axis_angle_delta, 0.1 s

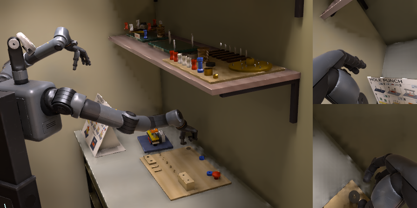R 677 -519 864, 0 1 -100, 91 -42 -1, 19, tips 17 21 108, 26 71 109, 6 44 75, -13 40 66. L 557 87 1313, 0 0 -100, -100 0 0, 96, tips 17 13 122, 29 -106 123, 6 -107 125, -18 -107 121. Base. Camera -1045 -1360 1779, 81 49 -33, 49 -87 -7

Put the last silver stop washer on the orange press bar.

right position: 0.0 0.0 0.0; gripper: 2.0; thumb: 0.1 -0.1 0.0; index: 0.0 0.0 0.0; middle: 0.0 0.0 0.0; ring: 0.0 0.0 0.0
left position: -0.1 0.0 0.0
